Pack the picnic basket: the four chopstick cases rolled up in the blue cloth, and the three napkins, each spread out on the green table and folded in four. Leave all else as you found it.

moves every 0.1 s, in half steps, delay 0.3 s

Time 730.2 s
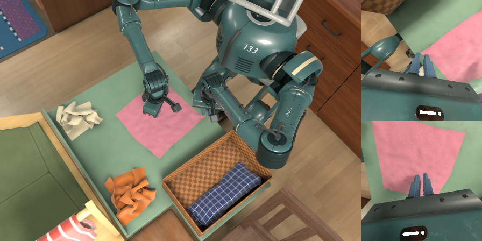C565 R490786393499600500463499407009e463723463 L535792394501600500401501514011e570715331

R503502564503492500504
R506504566500492500500 L501500498
R507506565500490500500 L500500497500500500503
R507510565501490498500 L501500496
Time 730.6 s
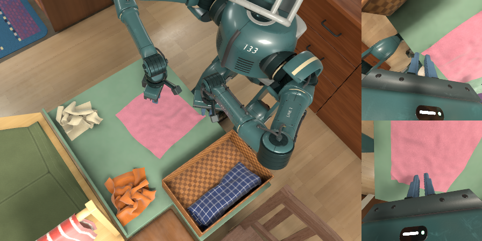C565 R489786407500600499470499405013e460722476 L536792393500600500401500514015e571715331

R508512563503490500503
R508514563502492501500 L501500498
R509516562500492500500 L500500497500500500503
R511516555501492498500
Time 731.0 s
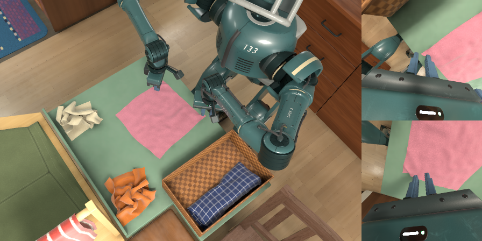C565 R491787421500600499477499403017e459723489 L536792393500600500401500514018e571715331

R510514547501492498500
R507510535
R503506520500498500503 L501500498
R501504508
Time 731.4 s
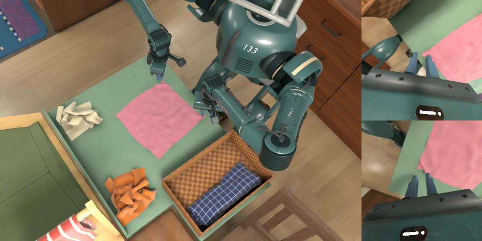C565 R493790434500600499483499401020e460726501 L536792392500600500401500514021e572715330

hold
hold
hold
hold
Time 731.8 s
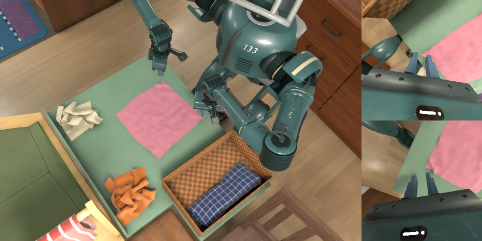C565 R494792439500600499485499401023e461727507 L536792392500600500401500514021e572715330

hold
L497500498500504500500
L494498495500510500500
R501500498 L488498489500518500500
R501502496500498500500 L485496484500524500500
L481494479500530500500
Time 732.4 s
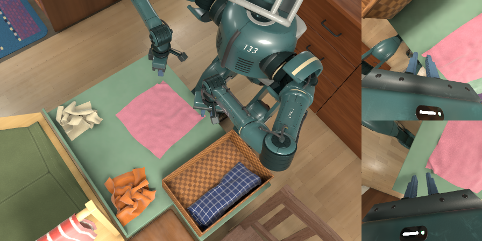C565 R494792440500600500485500401023e461727507 L536792392500600500401500514021e572715330

R500502497 L479494475500534500500e512498494
R501504496502498501500 L478494476500536503500
R501504496 L480494480500538503500
R501502496 L485496484500538500500
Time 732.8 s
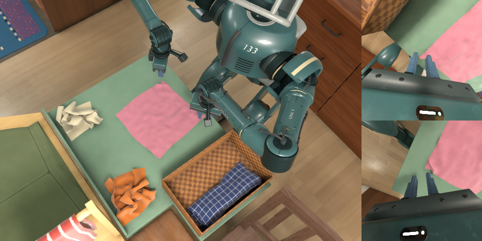C565 R494792439500600500486500401023e460727506 L533791388501600500405501532021e574716329

R500502497 L489498487500536500500
R500502497 L493498492500536500500
R500502497500498500500 L497498498500536500500
R500502497 L500500500500536500500
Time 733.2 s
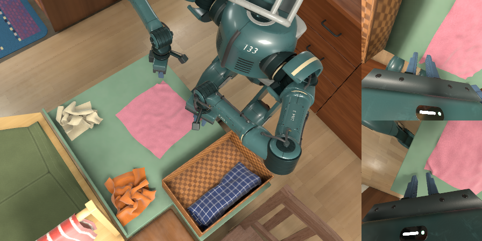C565 R494793438500600501487500401023e460727504 L529790384500600500418500557021e575717328

R500502497 L500502500499536502503
R501500496 L500502500499538502500
R500500497 L500500500500536500500e499498502
R500502497 L500500500500536500500
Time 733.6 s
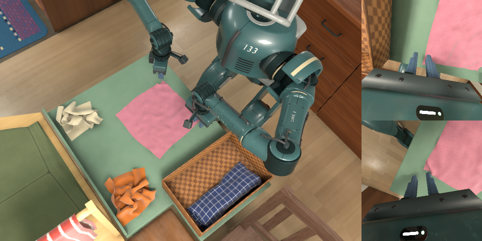C565 R494793437500600500488500401023e460727503 L528789383500600500436500577021e576718328

L499500502500536500500
R500502497 L500500503500536500500
Re501492496 L499500502500536500500
R501500498500498500500 L500502500500538500500
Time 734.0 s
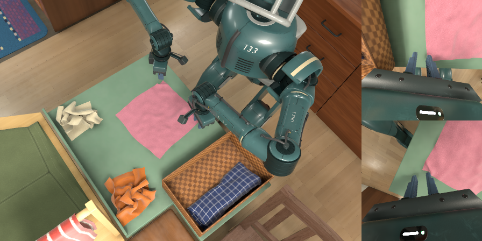C565 R494794437500600500488500401023e460727502 L528789383500600500460500591024e576718328

R501500498 L500502500502536501500
R500502497 L499502502502536501500
R500502497 L499502502500536500500
L499502502500536500500
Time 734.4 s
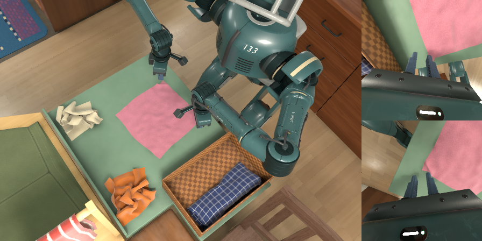C565 R494794436500600501488500401023e460726502 L528790383500600499487501599024e575720327

R501500498 L499500502500536500500e500496500
R501500496 L499500502500536500500
R500502497 L499502502500536500500
R500502497 L499502502500536500500
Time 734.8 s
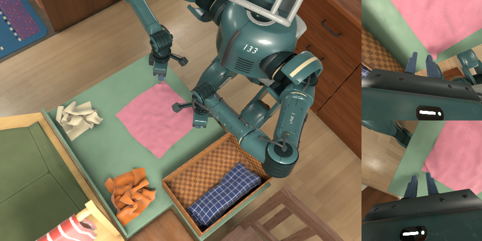C565 R494794436500600500489500401023e460727501 L528790383500600500514500599024e575721327

R500502497 L499502502500536500500
R500502497498498499500 L499502502500536500500
R500502497 L499502502500536500500
R501502496 L499504504500536500500
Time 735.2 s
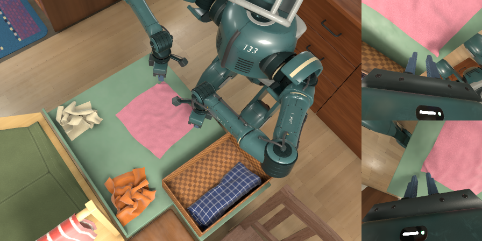C565 R494795435500600500489500401023e459727501 L527790384500600500541500591024e574721327

L501504506500536500500
R501502498 L501504508502536501500e495498504
R501502498 L502504511502536501500
R501502496502498501500 L503506512500536500500
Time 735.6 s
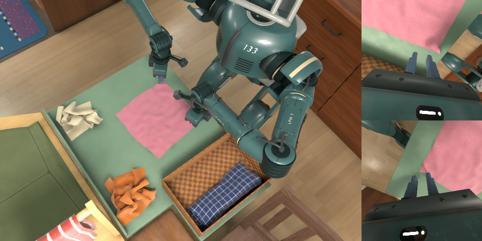C565 R494795435500600500490500401023e459727500 L527791384500600500564500577024e574723327

R501502496 L505506514500536500500
R501504496 L504508515500536500500
R501504496 L504510515500536500500
R501504496 L504510515500536500500
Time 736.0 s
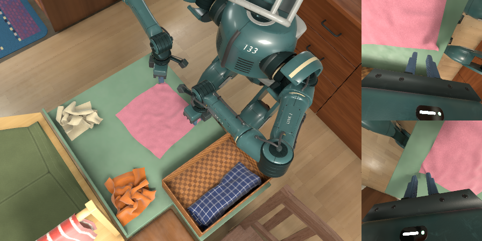C565 R494795434500600500490500400023e459727499 L528792387500600500582500557024e572723328

R501504496 L505512516502536501500
R501506496 L505514516502536501500
R500508493500498500500 L505516516500536500500
R500512493 L505520514500530500500
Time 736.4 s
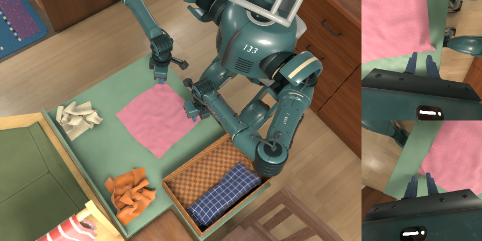C565 R494796433500600500490500400023e459727497 L528794390501600500595500532024e569725329

R501516496 L505526511500524500500e488506506
R500516497 L504522508500516500500e490504503
R500510497 L502512504499510502500
R500504497 L502506501
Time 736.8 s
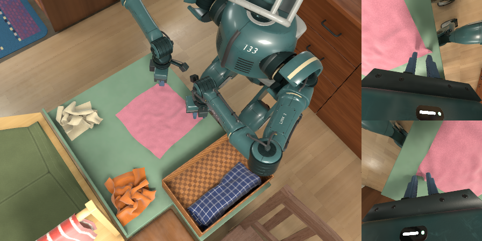C565 R494798432500600500491500400023e459728496 L529797393500600500600500506024e566727330

hold
hold
hold
R502500501
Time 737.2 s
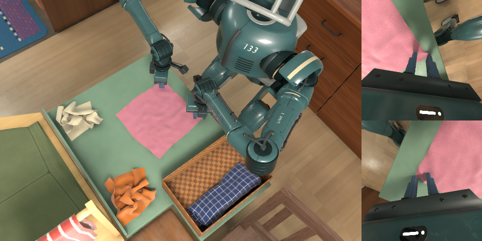C565 R494800431500600500491500400023e458729495 L530801394500600499600500498024e565728331

R502502501 L500500500
R500506500 L503502500
R499506502 L504504501
R499506502 L504504501
L503502500
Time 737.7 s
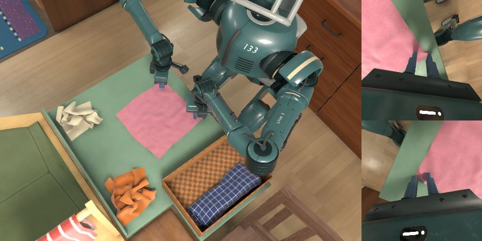C565 R494801431500600500491500400023e458729495 L530801394500600500600500498024e565728331

R500502500
hold
hold
R500502500 L500502500
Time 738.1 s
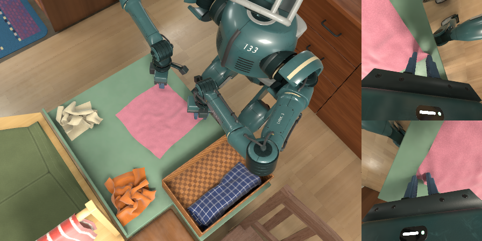C565 R494802431500600500491500400023e458730495 L531801394500600500600500498024e565729330

R500504500 L500506500
R500508500 L500508500
R500508500 L500508500
R500508500 L500508500
R500510500 L500510500
R500508500 L500510500501500498500
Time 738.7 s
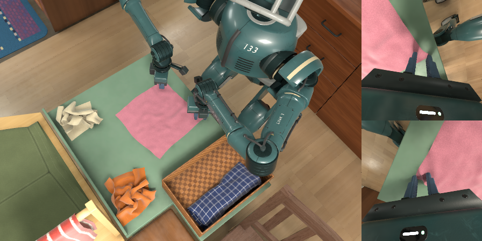C565 R494803431500600500491500400023e458730495 L531802394500600500600500498024e565729330

L500508500
R500506500 L500506500
hold
R500504500
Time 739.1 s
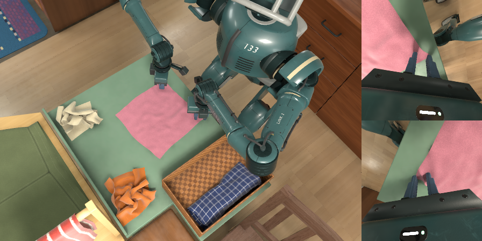C565 R494803431499600500491500400023e458731494 L531803394500600499600500498024e565729330

L500504500
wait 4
R501506498500500500496 L500506500500500500495
R500506497 L497506500
R499506494500500500492 L497506500501500498494
L496506499
R498504496500500500496 L496506499501500498496
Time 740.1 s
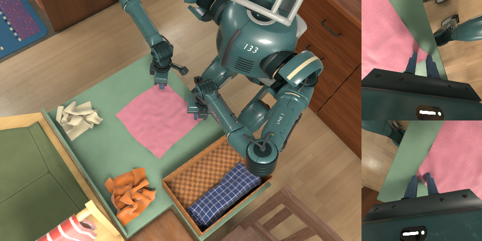C565 R494803431499600500491500400022e458731494 L531803394499600500600501498020e565729330

R499504494 L494506501500500500500
R499506494500500500497 L494506501500500500497
R499506494 L493504500
R498506496500500500495 L496506499500500500495
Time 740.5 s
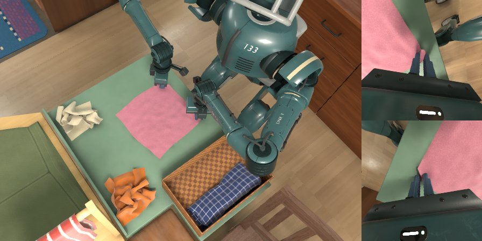C565 R494803430499600500491500400010e458731494 L530803394500600500600500498011e565730331

R499506494 L496506499
R499506494 L496506499
hold
R498504499
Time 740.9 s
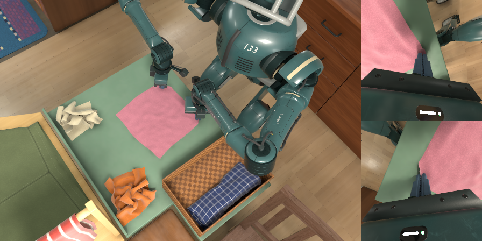C565 R494803429499600500492500400002e458731493 L529803394500600500600500498000e564730331

hold
R498506499
hold
L500504500
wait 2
L498502499
L498498499
L500492500
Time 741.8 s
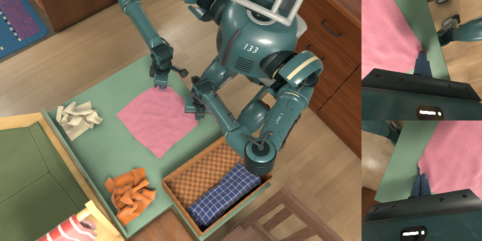C565 R494803429499600500492500400002e458731492 L528803394500600500600500498000e564730331

L500486500
L503484500
L504486498501500498510
L507488498501500498507
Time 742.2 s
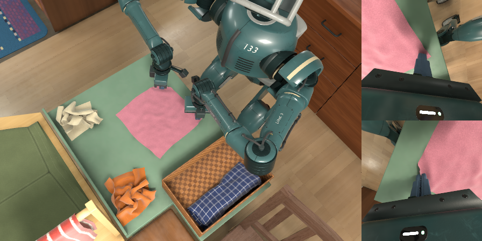C565 R494803429499600500492500400002e458731492 L528801394500600500600500498000e564729331

L510490500500500500515
L510494500500500500500
L508498499500500500516
hold
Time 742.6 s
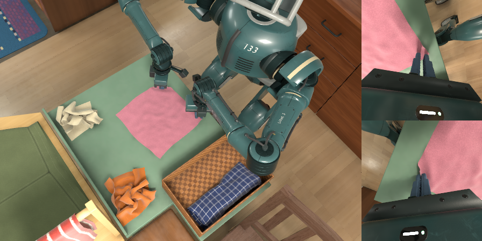C565 R494803429499600500492500400002e458731492 L530798394500600500600500498007e566728330

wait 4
L497502500
L496504502
L495508504
L492512504
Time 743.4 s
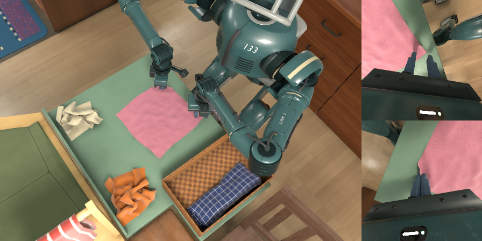C565 R494803429499600500492500400002e458731492 L531798394500600500600500498028e567727330

L492512504
L492510504
L492510504
L495508504
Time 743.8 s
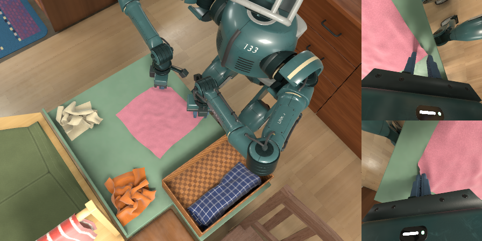C565 R494803429499600500492500400002e458731492 L530799395500600500600500498028e565728331

hold
hold
hold
L498502499
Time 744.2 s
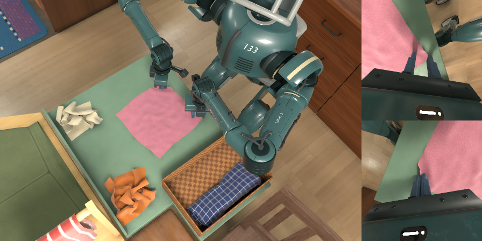C565 R494803429499600500492500400002e458731492 L529801396500600500600500498028e563729331

L498508499
L500512500
L500512500
L500512500501500498497
L500510500
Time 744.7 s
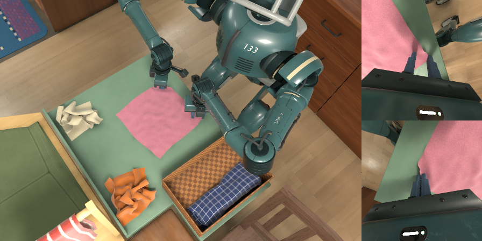C565 R494803429499600500492500400002e458731492 L528803395500600500600500498028e563730331

hold
L502508501
L502506501
hold
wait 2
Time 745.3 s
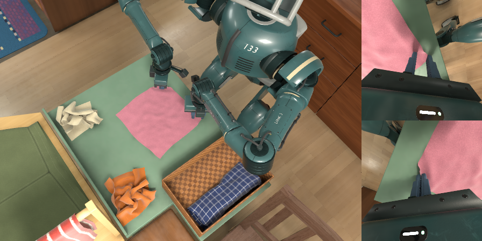C565 R494803429499600500492500400002e458731492 L528803396500600500600500498025e563730331

L500506500500500500497
hold
L500506500501500498497
hold
L500506500500500500497
hold
L500506500
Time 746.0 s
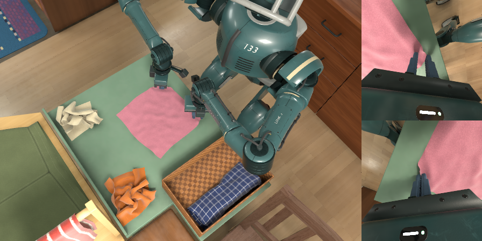C565 R494803429499600500492500400002e458731492 L528803396500600500600500498019e563730331

hold
L500508500501500498496
hold
L498506499
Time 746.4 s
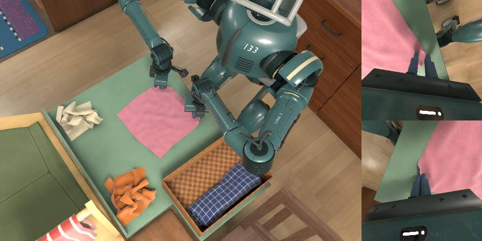C565 R494803429499600500492500400002e458731492 L528803396500600500600500498017e563730332

hold
L499506502500500500497
L499506502500500500497
L500506500500500500497
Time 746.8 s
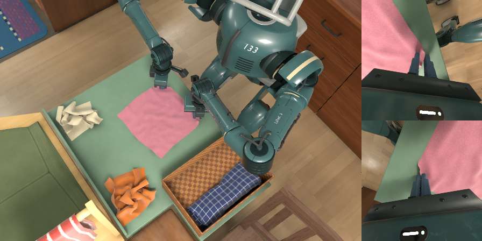C565 R494803429499600500492500400002e458731492 L528803396500600500600500498013e563730332

hold
L500506500
hold
L497508500501500498495
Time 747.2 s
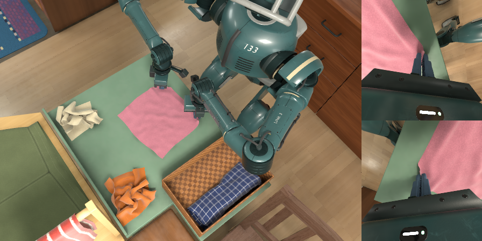C565 R494803429499600500492500400002e458731492 L528803396500600500600500499005e563730332

L497506500
hold
hold
hold
hold
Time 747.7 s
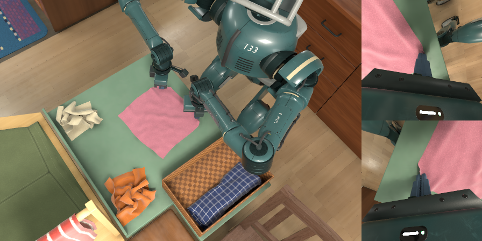C565 R494803429499600500492500400002e458731492 L528803396500600500600500499000e563730332

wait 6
L500504500
L500500500500502500500
L500492500
L500486500500506500500
L502484501500514500500
L503486502500524500500
L503490502500530500500
L503496502500534500510
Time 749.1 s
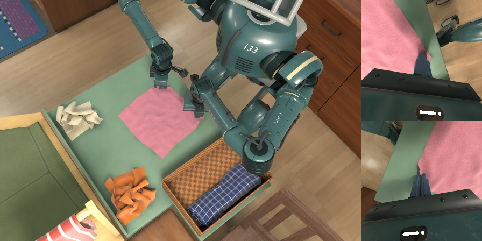C565 R494803429499600500492500400002e458731492 L528801396500600500600500496000e563730332

L503498502500536500508
L502498504502536501511
L504498505502536501500
L505500504500536500510
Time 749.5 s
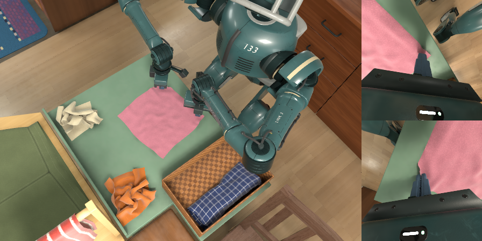C565 R494803429499600500492500400002e458731492 L528799396500600500597500475000e563728332

L505500504500536500500
L502500504500534500505
L502500504500528500500
L500502503500520500500
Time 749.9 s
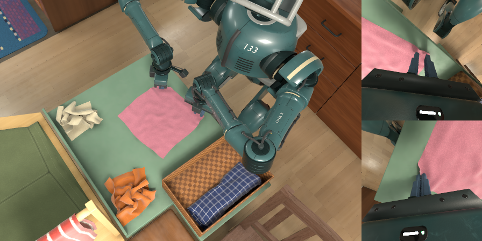C565 R494803429499600500492500400002e458731492 L529798397500600500587500450017e563729332

L502502501500510500500
L500500500500504500500
hold
L498500499500500500503
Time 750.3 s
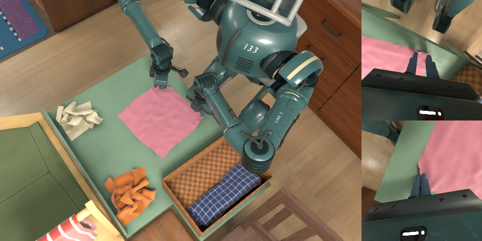C565 R494803429499600500492500400002e458731492 L530798398500600500574500433022e562729332

hold
hold
hold
hold
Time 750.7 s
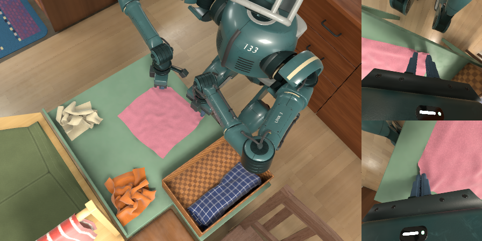C565 R494803429499600500492500400002e458731492 L530798398500600500573500431023e562729332

L502504501
L500508503500498500500
L501510506500498500503
L501512506500498500500
L501512506500498500500
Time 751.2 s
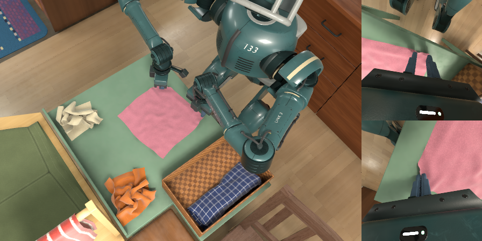C565 R494803429499600500492500400002e458731492 L530799398500600500573500432025e562729332

L499508504
L499504502
L500502500
hold
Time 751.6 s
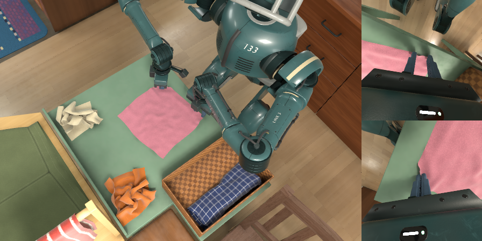C565 R494803429499600500492500400002e458731492 L530801399500600500574500433028e561731333

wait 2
L500504500
L500510500
L500512500
L498510499
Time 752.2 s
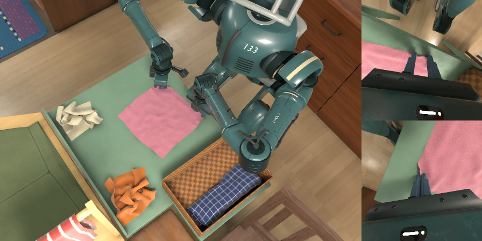C565 R494803429499600500492500400002e458731492 L530802399500600500574500433028e561731333

L498510499
hold
L500506500
hold
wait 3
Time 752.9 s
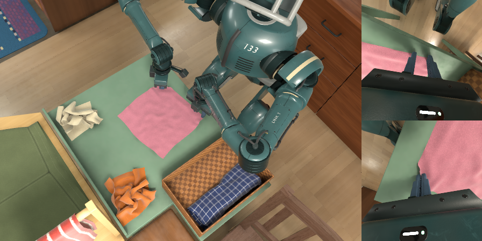C565 R494803429499600500492500400002e458731492 L530803399500600500574500433028e561732333

L498504499500500500495
L497506500
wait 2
L499504502501500498496
hold
L499506502
